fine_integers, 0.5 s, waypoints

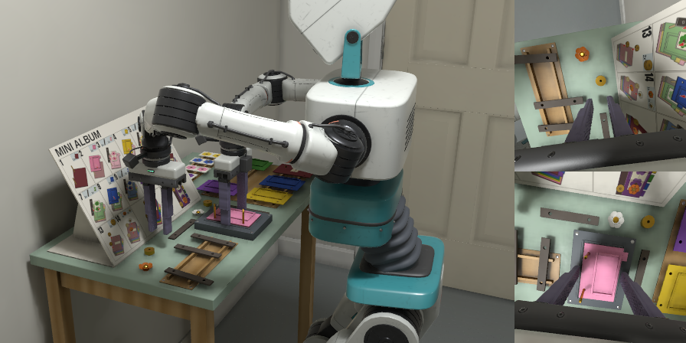R 358 -18 23, 0 0 -100, -8 -100 0, 86. L 480 158 43, 0 0 -100, 100 -9 0, 30. Base. Camera -188 1409 728, 30 -88 -36, -95 -32 0
35772,-1756,2304,31343,-1316,27,8630,47966,15770,4325,-23180,-21159,25,2985,0,0,0

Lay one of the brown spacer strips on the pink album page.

37223,-3605,7130,31340,-1316,33,5232,47966,15769,4324,-23179,-21158,26,2985,-21,2,-1
